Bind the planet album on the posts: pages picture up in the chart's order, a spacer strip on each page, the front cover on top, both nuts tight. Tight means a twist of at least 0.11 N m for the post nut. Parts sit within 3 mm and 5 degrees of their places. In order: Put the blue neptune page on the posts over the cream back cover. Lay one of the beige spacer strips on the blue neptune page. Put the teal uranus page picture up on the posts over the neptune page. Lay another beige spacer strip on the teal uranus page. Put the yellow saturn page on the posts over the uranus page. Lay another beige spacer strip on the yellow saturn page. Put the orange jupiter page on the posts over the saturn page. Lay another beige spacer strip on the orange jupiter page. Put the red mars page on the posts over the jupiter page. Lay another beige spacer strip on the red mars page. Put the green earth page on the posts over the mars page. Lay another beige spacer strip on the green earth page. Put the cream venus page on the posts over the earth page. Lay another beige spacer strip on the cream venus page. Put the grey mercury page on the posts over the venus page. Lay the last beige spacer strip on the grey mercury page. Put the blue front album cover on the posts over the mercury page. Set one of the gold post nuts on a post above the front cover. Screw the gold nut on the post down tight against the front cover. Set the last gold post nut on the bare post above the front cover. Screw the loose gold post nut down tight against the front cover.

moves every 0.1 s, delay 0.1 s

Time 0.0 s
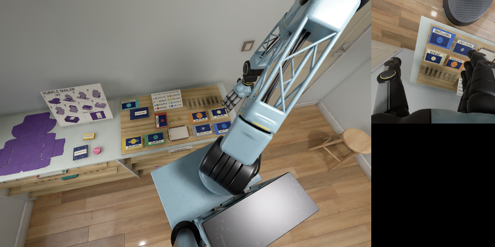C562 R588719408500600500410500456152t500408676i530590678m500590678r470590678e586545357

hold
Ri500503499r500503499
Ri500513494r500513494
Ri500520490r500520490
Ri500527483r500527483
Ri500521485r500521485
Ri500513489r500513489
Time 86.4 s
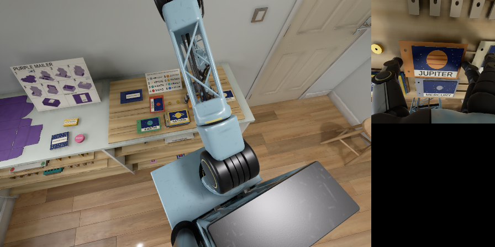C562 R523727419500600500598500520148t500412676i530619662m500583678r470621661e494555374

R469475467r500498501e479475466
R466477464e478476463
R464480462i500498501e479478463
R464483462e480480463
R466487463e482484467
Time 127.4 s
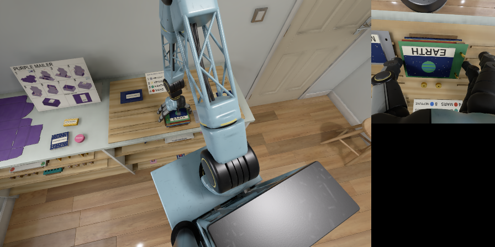C562 R487723387500600500402500480148t500412675i530610667m500584677r470611668e500541364

R500502500t500499500m500501500
R500497500t500499500m500501500
R501492500t500497500i500501499m500503500r500501499
R500489501500501500500t500496500i500507495m500506500r500507495
R495488509500507500500i500509494m500505501r500510492
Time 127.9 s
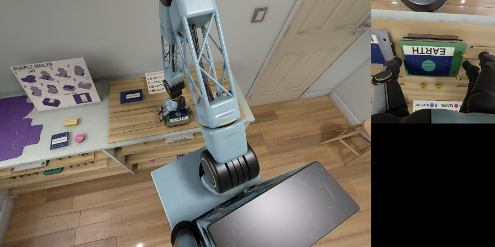C562 R487724387500600500402500480152t500410675i530610667m500587677r470611668e500542364

R492489519500514500500t500499501i500508494m500502501r500510492
R496490530500521500500i500507495r500507494
R504490537500526500500i500506496
R517492543500531501500i500504497r500503498
R528494547500534501500
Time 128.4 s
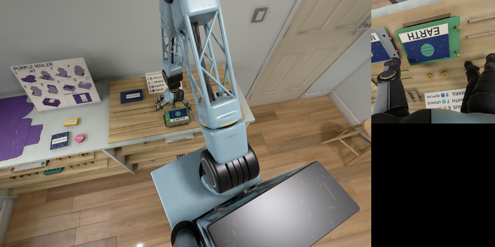C562 R486718398500600500400500509152t500407676i530623658m500591678r470623658e501540362

R538496550500535500500i500501499
R543497551500536500500
R545500551501536500500
R545503552501535500500e509519519
R542508554500532500500
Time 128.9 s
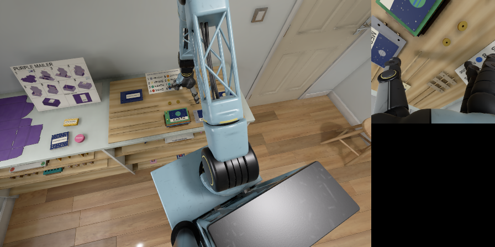C562 R505716424500600500426500568152t500407676i530623658m500591678r470625657e510544370

R536511555500530500500
R531514554501526500500
R524516550501522500500
R516516542501516499500
R509515532501510499500
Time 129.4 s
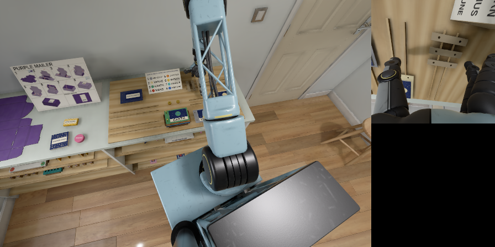C562 R523722452499600499471501596152t500407676i530623658m500591678r470625657e513560383

R503509517501504500500
R501503505
R500499500502500500500
hold
hold
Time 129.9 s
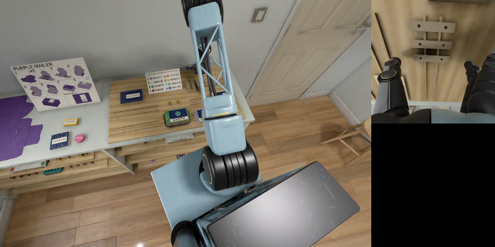C562 R526726461500600500480500598152t500407676i530623658m500591678r470625657e513567388

R500504499t500502500m500498500
R500507500500501500500t500505500m500494500
R500510500t500508500m500491500
R500510500t500510499m500490500
R500510499t500510499m500490500
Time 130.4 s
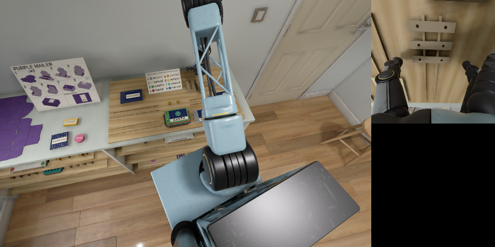C562 R526728461500600500481500598149t500413677i530623658m500585678r470625657e513569389

R500508500t500509500m500490500
R500506500t500507500m500490500
R500504500t500506500m500490500
Rt500508500m500489500
Rt500509500m500488500
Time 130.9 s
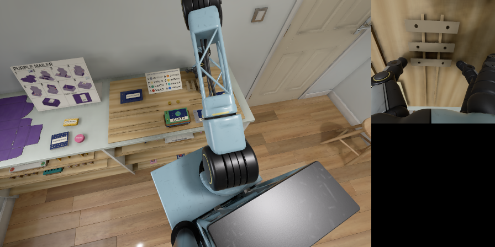C562 R526732461500600500481500598123t500423676i530623658m500570678r470625657e513571390

Rt500511500m500487500
Rt500511500m500488500
Rt500510500m500494500
Rt500510500m500494500
Rt500510501m500495501
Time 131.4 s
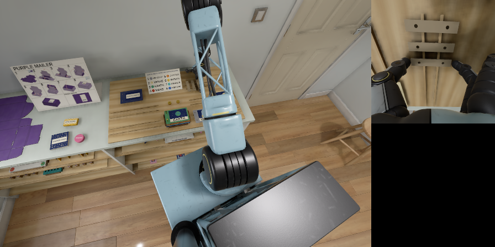C562 R526732461500600500481500598102t500432675i530623658m500558677r470625657e514571390

Rt500507501
R500501500t500501501i500500499m500494501r500499501
R500500500i500497502r500496504
R500497500i500496503m500494500r500494505
R499493498t500503500i500499501m500493500
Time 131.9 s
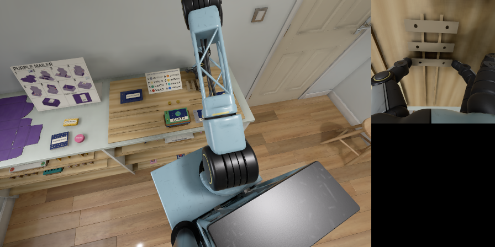C562 R526731461500600501481499598099t500435676i530618663m500557678r470622659e514571390

R494490490t500505500i500501499r500496504
R489488481r500495504
R483487471i500501499m500494500r500497503
R479486464t500504500r500499500
R474486457499501500500
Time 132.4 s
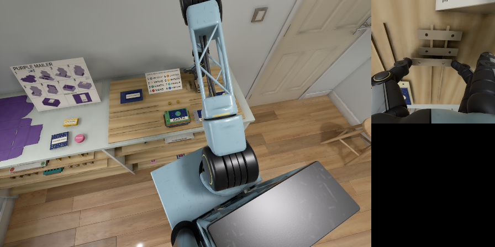C562 R522727454500600501481499598097t500435676i530614666m500556678r470615666e511564385

R470487452r500500499e477473475
R467488449r500495503
R465488446
R463489445
R462490445
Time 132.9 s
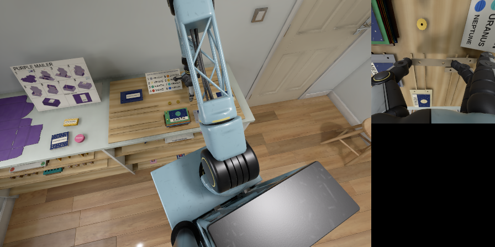C562 R506720428500600501482499598097t500435676i530613666m500556678r470612667e501549372

R462492447
R463493448499499500500
R466494451
R468495455
R472496462
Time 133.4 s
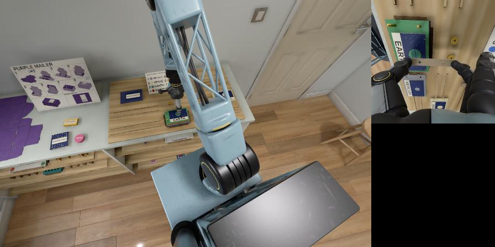C562 R486716401500600501481499598097t500435676i530613666m500556678r470610667e490539356

R476496467499499500500
R482497476
R488498484
R494500492
hold
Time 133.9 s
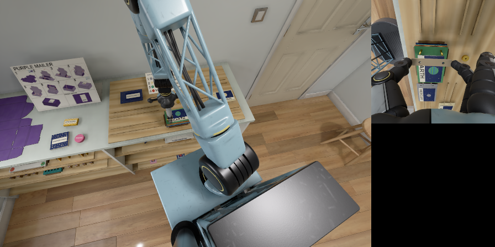C562 R475714385500600500480500598097t500435676i530613666m500556678r470610667e482536347

R500500500
hold
R500500500
R496502500
R493505500
R493507500
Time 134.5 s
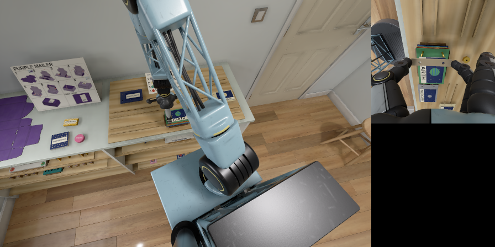C562 R473714384500600500480500598097t500435676i530613666m500556678r470610667e482536347

R495509500
R498509500
R500509500
R500508500
R500507500
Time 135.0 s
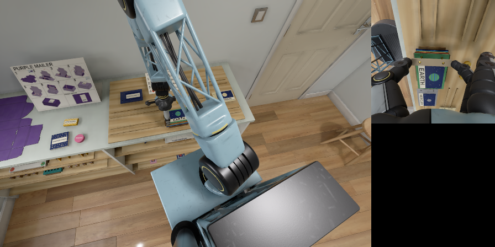C562 R471719384500600500480500598097t500435676i530613666m500556678r470610667e479539350

R500505500
hold
hold
hold
R500503500t500502500i500502499m500497500
R500507500t500501500i500501500m500499500
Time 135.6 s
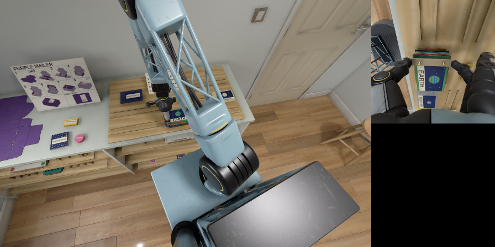C562 R471721384500600500480500598097t500435676i530613666m500556678r470610667e479541351

R500509501t500499500m500501500
R500507501
Rt500499500m500501500
R501499499t500498500
R501494500t500495500m500505500r500501499
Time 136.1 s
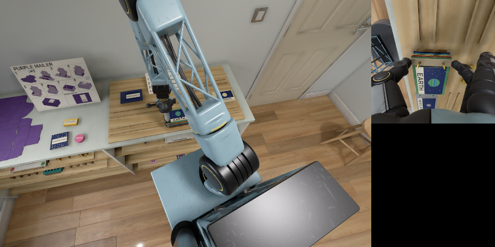C562 R471724385500600500480500598100t500434676i530613667m500557678r470610667e479543354

R502491501500501500500t500493500i500506495m500510500r500507495
R513490505500505500500t500491500i500507495m500513500r500510493
R528490511500510500500t500491500i500505496m500513500r500511492
R543491518500516500500t500490500i500505495m500512500
R552493522500521500500t500489500i500507494m500511500r500504496
